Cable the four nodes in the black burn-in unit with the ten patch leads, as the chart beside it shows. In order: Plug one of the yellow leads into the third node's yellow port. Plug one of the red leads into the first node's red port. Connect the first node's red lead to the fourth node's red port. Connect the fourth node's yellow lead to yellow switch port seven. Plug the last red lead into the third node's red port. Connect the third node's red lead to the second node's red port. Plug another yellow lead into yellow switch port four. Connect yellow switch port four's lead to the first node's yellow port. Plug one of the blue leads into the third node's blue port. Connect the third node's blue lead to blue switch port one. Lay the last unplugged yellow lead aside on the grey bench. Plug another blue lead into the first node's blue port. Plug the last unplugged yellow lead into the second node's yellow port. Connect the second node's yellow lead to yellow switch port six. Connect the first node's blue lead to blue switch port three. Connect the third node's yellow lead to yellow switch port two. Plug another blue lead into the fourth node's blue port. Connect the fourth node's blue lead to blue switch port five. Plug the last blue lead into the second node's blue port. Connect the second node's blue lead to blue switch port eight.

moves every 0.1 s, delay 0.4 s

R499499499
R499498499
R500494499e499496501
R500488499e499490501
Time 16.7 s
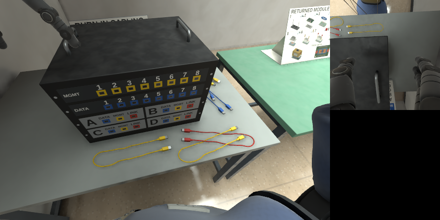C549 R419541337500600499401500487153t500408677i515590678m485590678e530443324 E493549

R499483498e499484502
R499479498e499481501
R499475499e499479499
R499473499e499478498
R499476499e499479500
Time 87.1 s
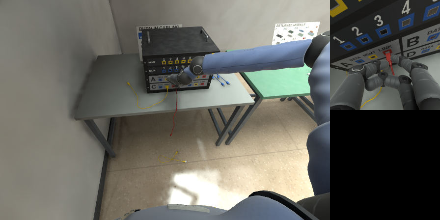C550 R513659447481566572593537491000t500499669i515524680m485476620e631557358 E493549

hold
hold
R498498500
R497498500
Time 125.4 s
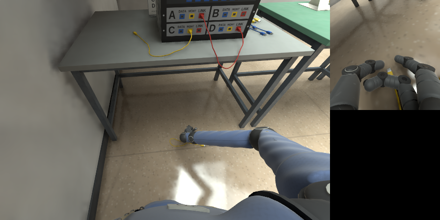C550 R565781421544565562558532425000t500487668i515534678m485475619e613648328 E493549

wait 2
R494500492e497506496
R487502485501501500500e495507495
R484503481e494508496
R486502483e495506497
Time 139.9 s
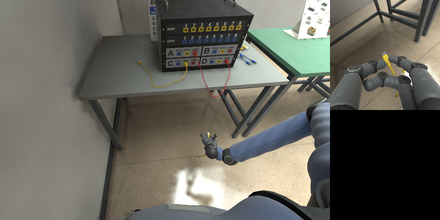C550 R579739383519565574581532451000t500492669i515518676m485475619e651605330 E493549

R499479499e502481497
R499478499e502480497
R500477499e502479498
R500478499e502480498
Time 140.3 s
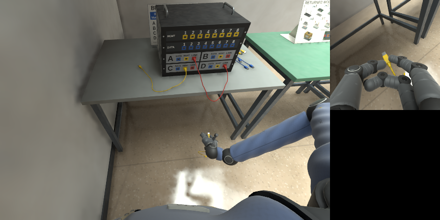C550 R579739383519565574581532451000t500492669i515518676m485475619e651605330 E493549

R499478499e502480497
R499476499e502478497
R499475499e502477498
R500477499e502479498
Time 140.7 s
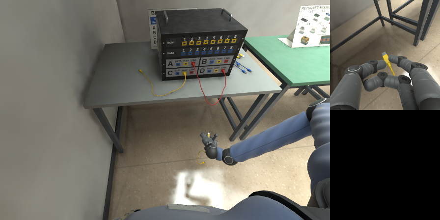C550 R579739383519565574581532451000t500492669i515518676m485475619e651605330 E493549

R500478499e502480497
R500477499e502479497
R499476499e502478497
R499475499e502477498
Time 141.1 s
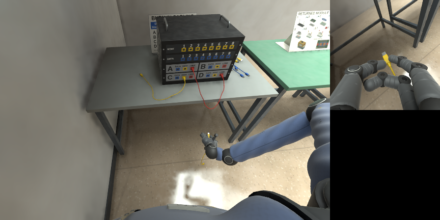C550 R579740382519565574581532451000t500492669i515518676m485475619e650605330 E493549

R499477499e502478498
R499479499e502480498
R499482499e501483497
R500485499e501485497
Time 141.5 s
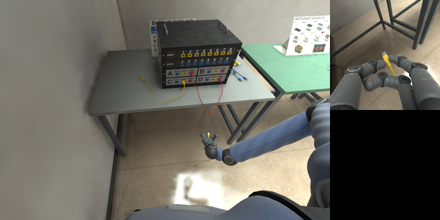C550 R579740382519565574581532451000t500492669i515518676m485475619e650605330 E493549

R500488499e501489497
R499492499e502494497
Re503497498
hold
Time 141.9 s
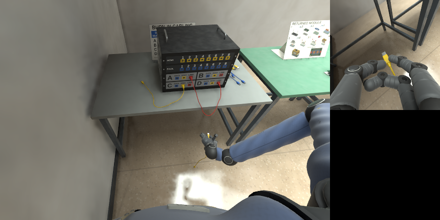C550 R579741382519565574581532451000t500492669i515518676m485475619e650606330 E493549

hold
R500497499
hold
hold
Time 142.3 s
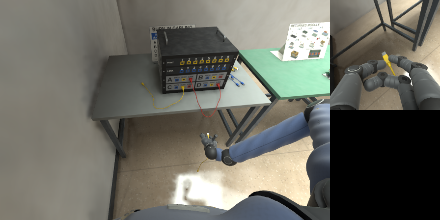C550 R579742382519565574581532451000t500492669i515518676m485475619e650605330 E493549

hold
hold
hold
hold
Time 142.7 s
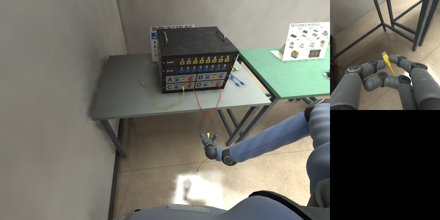C550 R579741382519565574581532451000t500492669i515518676m485475619e650605330 E493549

hold
hold
hold
hold
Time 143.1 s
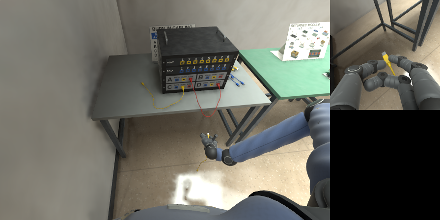C550 R579741382519565574581532451000t500492669i515518676m485475619e650605330 E493549

hold
hold
hold
R499488499500499501500
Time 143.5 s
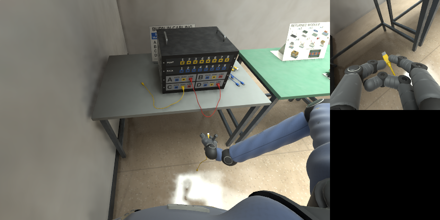C550 R579741382519565574581532451000t500492669i515518676m485475619e650605330 E493549

R500477499499497502500e522488482
R500463498498496502500e535480470
R502453498498494503500
R501446500499493504500
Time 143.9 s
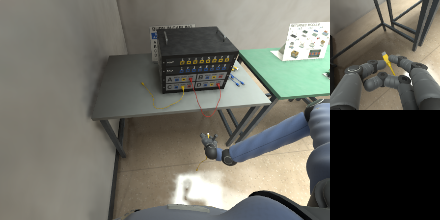C550 R579741382518565574581532451000t500492669i515518676m485475619e650605330 E493549

R500445499499493504500
R500445499499493504500
R500445499499494505500
R500445499500494505500e528463464
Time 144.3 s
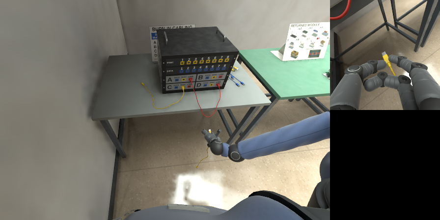C550 R579725382511567573583534456000t500492669i515518676m485475619e661597322 E493549

R501445499501495505500e526465462
R501445499502495505500e524468460
R500445499502496505500
R500445499503496505500
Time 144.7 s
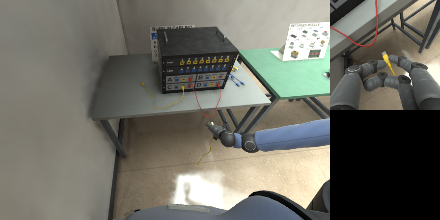C549 R579702382501568573584539463000t500492669i515518676m485475619e675581308 E493549

R500445500503497505500
R501447502504497504500
R502449507504497503500
R506466523503498501500
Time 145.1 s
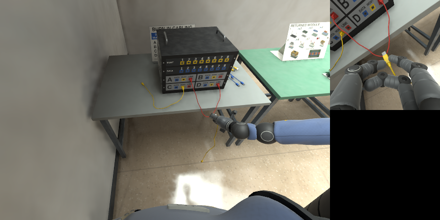C549 R579679382491566575583546469000t500492669i515518676m485475619e684568293 E493549

R510483541503499498500
R512495551502499496500
R513497552501500496500e493495526
R513497550501501496500
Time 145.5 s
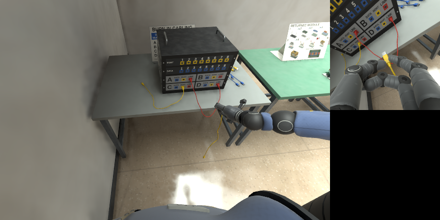C549 R580658385485561577582552475000t500492669i515518676m485475619e690561277 E493549

R512498548501502495500
R511507541499502494500
R508517533498502494500
R504529520496502495500
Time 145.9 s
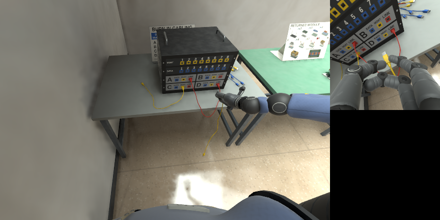C550 R585656406487560579585548477000t500492669i515518676m485475619e688560284 E493549

R500536510496502496500e486506529
R497527511497502497500
R496513519
R496506523
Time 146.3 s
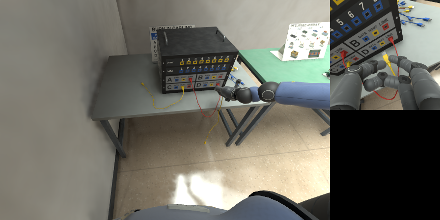C549 R590662423493562578588541475000t500492669i515518676m485475619e683560297 E493549

R496505524
R496504524500500500500
R496504524
R497504522
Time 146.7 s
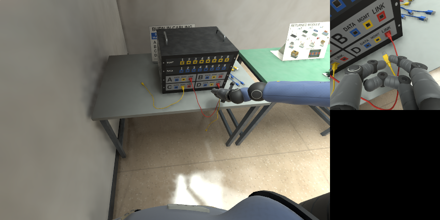C550 R589672430497566575588537471000t500492669i515518676m485475619e677561308 E493549

R497503518e490501515
R498500510
R498498503
hold
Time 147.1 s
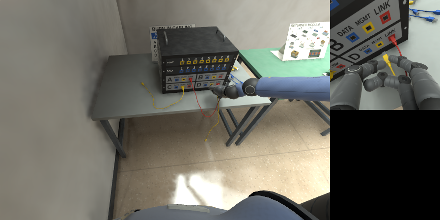C550 R588675441496566575588537471000t500492669i515518676m485475619e672563316 E493549

hold
hold
hold
hold
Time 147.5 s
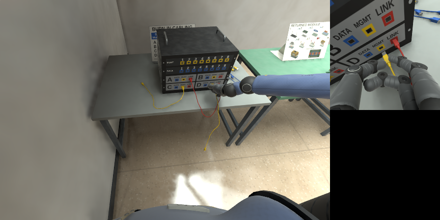C550 R588676445497566575588537471000t500492669i515518676m485475619e670563320 E493549

R499499498
hold
R499498498
hold
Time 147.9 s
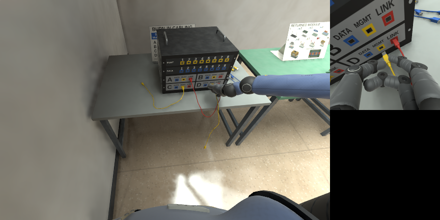C550 R588676445497566575588537471000t500492669i515518676m485475619e670563320 E493549

hold
hold
hold
hold
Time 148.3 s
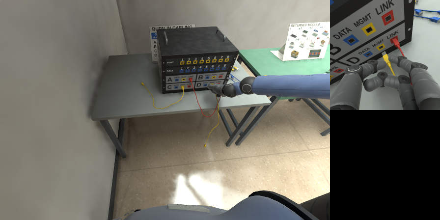C550 R588676444497566575588537471000t500492669i515518676m485475619e670563320 E493549

hold
hold
hold
hold
